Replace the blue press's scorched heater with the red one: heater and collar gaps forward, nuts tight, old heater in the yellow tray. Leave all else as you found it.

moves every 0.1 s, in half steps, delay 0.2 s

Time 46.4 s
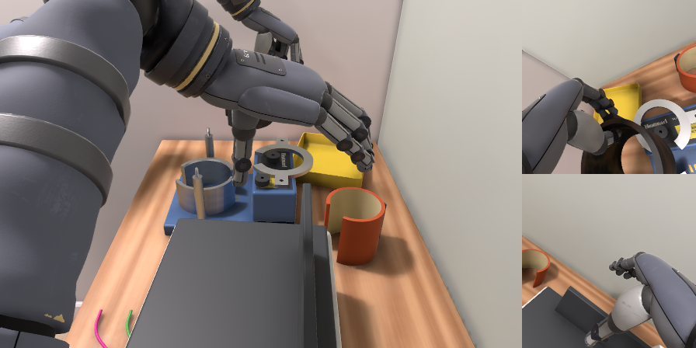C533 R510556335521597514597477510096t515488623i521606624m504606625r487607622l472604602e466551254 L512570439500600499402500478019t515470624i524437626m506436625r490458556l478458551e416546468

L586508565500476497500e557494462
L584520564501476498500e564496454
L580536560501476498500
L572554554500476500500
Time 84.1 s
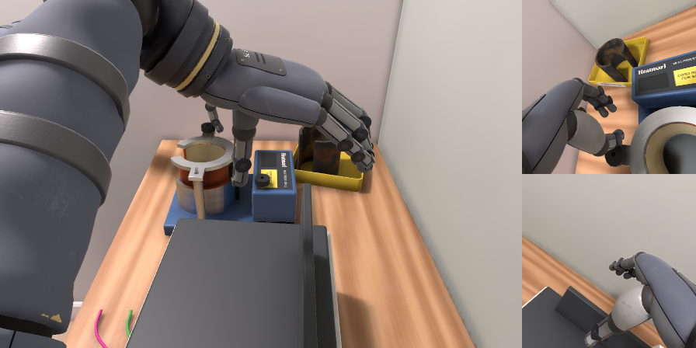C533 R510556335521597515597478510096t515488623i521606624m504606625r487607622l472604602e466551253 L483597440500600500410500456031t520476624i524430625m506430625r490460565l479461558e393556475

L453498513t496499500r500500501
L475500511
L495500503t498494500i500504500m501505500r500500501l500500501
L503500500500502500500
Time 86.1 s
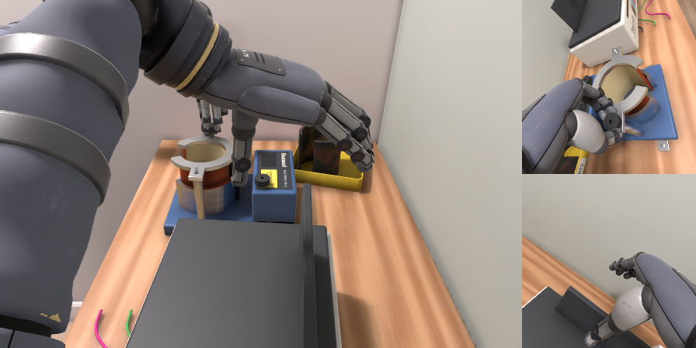C533 R510556335521597515597477510096t515488623i521606624m504606625r487607622l472604602e466551253 L474597441500600499465501594020t517471624i523435625m505437625r490459558l479460553e391556475

hold
Lt499484495i499508498m500507497
L500500500502502501500t500496499i500502499m499502499l500500501
L501500498t501501500i500499500m499499500
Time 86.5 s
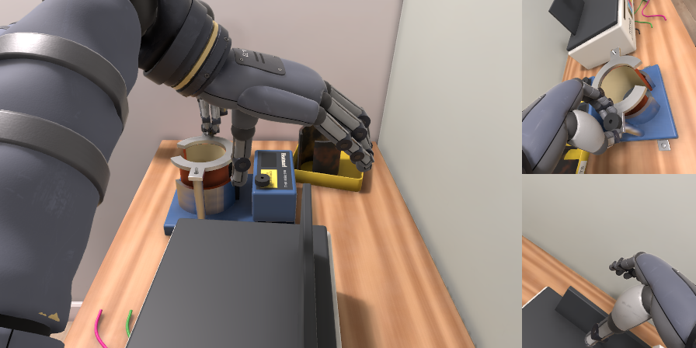C533 R510556335521597515597477510096t515488623i521606624m504606625r487607622l472604602e466551253 L474596440500600499467501594021t516471624i523435625m507437625r490459557l478459551e392557475

L503500497m499500500
L508500496t500501500i500498500m500499500
Re499500502 L517500496500498500500t499501500i500497500m500497500e513492497
L529500487500486500500t499502499i500497500m500496500
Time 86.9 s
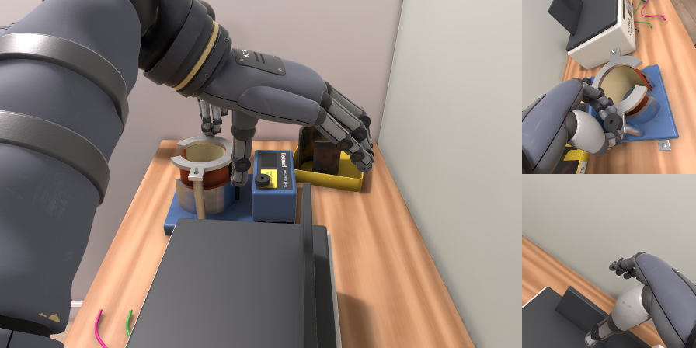C533 R510556335521597515597477510096t515488623i521606624m504606625r487607622l472604602e466551253 L474596440500600500467500594025t517474625i523434625m506436625r490459557l478459552e392557475

L539498475501470498500i500499500
L532500461502462501500t498498499
L518500453500462500500t498492499
L496500458500462500500t501488499
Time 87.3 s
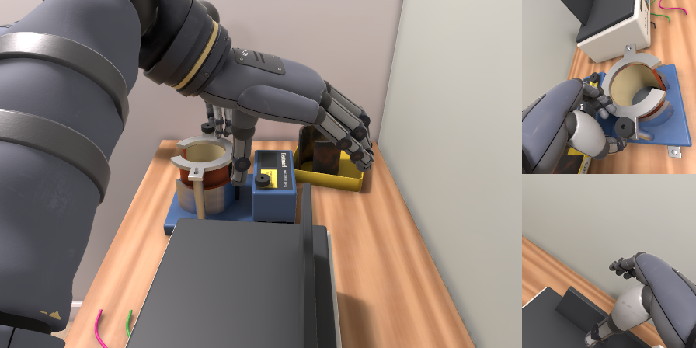C533 R510556336521597514597477510096t515488623i521606624m504606625r487607622l472604602e466551253 L481596437500600500451500587039t515486625i523431625m506432625r490459557l478459552e395556475

L474498471498462499500t507484499
L458498491498462499500t514481499
L453498510499460502500t520481499
L458498525499460504500t525485500
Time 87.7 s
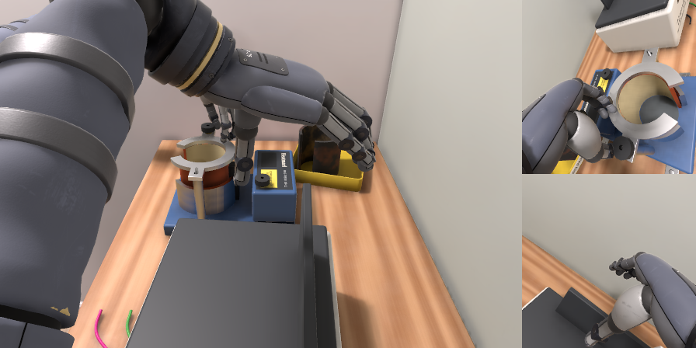C533 R511556336521597514597478510096t515488623i521606624m504606625r487607622l472604602e466551253 L480597434501600500432501573037t497484622i523432625m506432625r490459557l478459552e391556475

L472498531500460503500t528494501
L494496529500458500500t528504503
L516496521500458500500t526512504
L530498504500458503500t524518504
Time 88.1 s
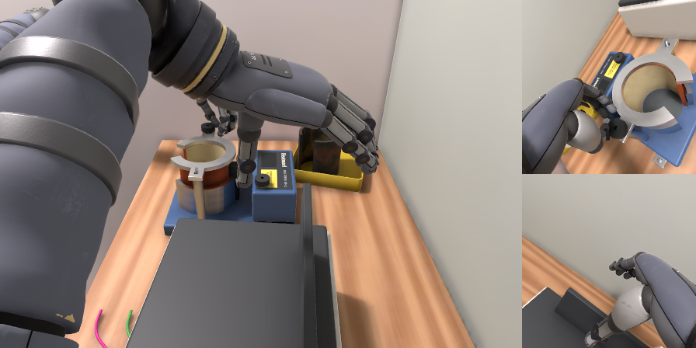C533 R511557335521597514597478510096t515488623i521606624m504606625r487607622l472604602e466551253 L477597441501600500415501553009t507455618i523432625m506432625r490459557l478459552e381556476

R497498500 L537500486500460503500t519519503
R500500497 L529502467500460500500t515516502
L511502458500460500500t513512501
L482502465502460501500t510511501
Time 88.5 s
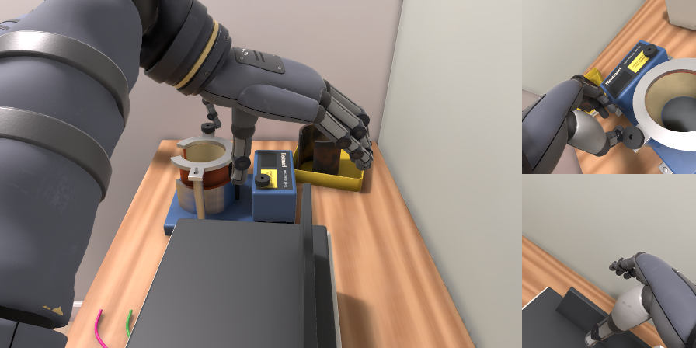C533 R510556336521597514597478510096t515488623i521606624m504606625r487607622l472604602e466551253 L485596441500600499403500522026t526472623i523432625m506432625r490459557l478459552e387556475

L463500482501462498500t494504502m500498500r500500502l501501502
L451500503501462498500t486498501i500499500l501502503
L452500520500462500500t485495501r500501506l500501502
L469500534500462500500t487495500r500500504l501502503
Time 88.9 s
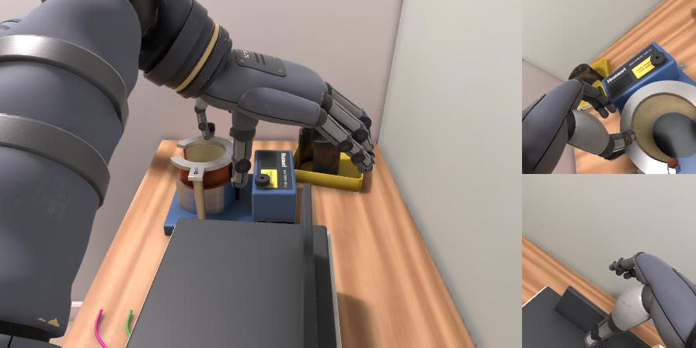C533 R510556335521597515597478510096t515488623i521606624m504606625r487607622l472604602e466551253 L480596436500600500400500498036t531482624i523432625m506431625r490459558l478460553e387556475

L485500540500464500500i500499501m501500500r500500502l501501503
L488500524500478500500r500500502
L489500504t496498499r500500502
L495500488t499499500l500500502
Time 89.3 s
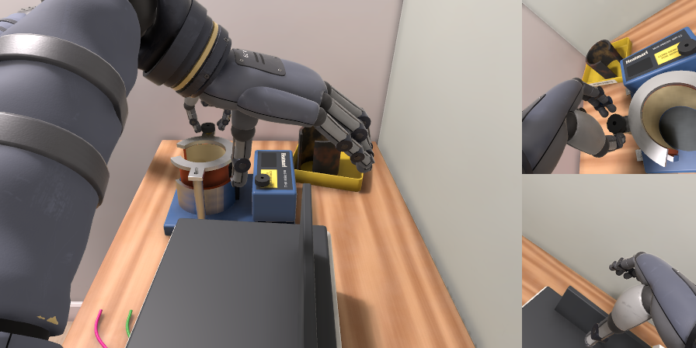C533 R510556335521597515597478510096t515488623i521606624m504606625r487607622l472604602e466551253 L474596443501600500404501472033t517478625i523430625m506430625r490459562l479462557e380555476

L502498481t500495500i500505500m500504500r500501503l500499502
L506498484i500506500m500505500
L505500494499504502500t500495500i500507500
L503500500500516500500t501500500i500507500m500505500
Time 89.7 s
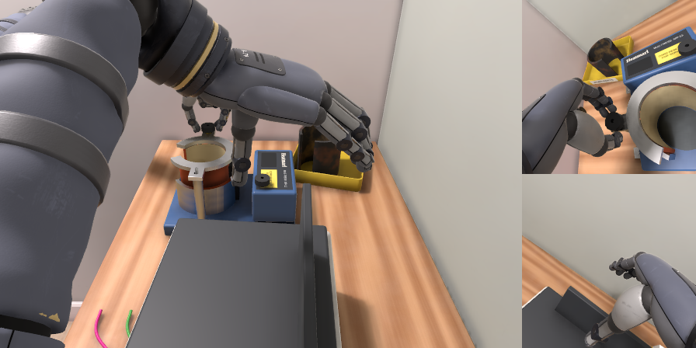C533 R510556335521597515597477510096t515488623i521606624m504606625r487607622l472604602e466551253 L473596441501600500404501471028t515475625i523432626m507432625r490460565l479461559e380555476

L500500500500534500500t501495499i500503499m500501500
L500500500500558500500t502484496i499506498m499505498r500499498l500500499e476504498
L500500500500578500500t502475492i499510496m499508496r500500497l501500497
L500500500500588500500t501475492i498513496m499509496
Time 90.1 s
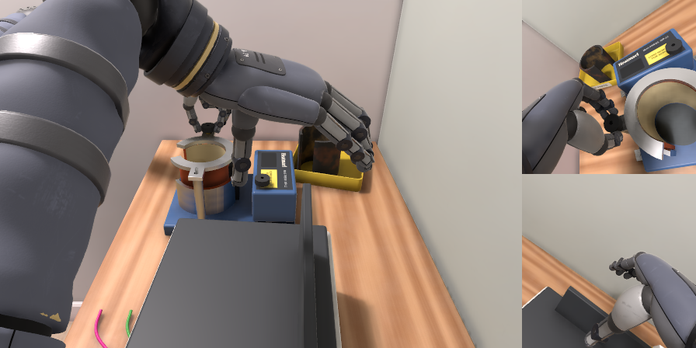C533 R510556335521597515597477510096t515488623i521606624m504606625r487607622l472604602e466551253 L474596440500600500401500488023t515474625i524436626m507436625r490460566l479461559e379555476

L500500500500592500500t498475491i498516494m500509496r500500497
L501500498500594500500t495476492r500500497l501500498
L500500497500596500500t493478492m501508497l500500498
L500498497498598499500t491478492i498515495m501506498r500500497l500500498
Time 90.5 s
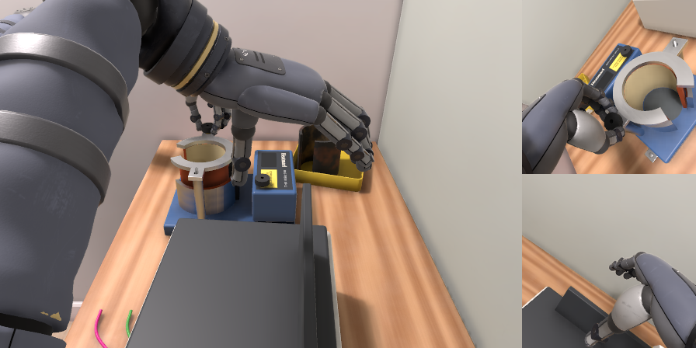C533 R510556335521597515597477510096t515488623i521606624m504606625r487607622l472604602e466551253 L474597441500600500413500549019t521470624i523435626m505439624r490460563l479461556e377556475

Re499500502 L498498496498596499500t489479492m501505498l500500498e571494496
L497498497501580498500t486480493i499514496r500499497l500499498
L500498500501556498500t484482494i499513496r500499497l500499498
L500498500500532500500m501505498
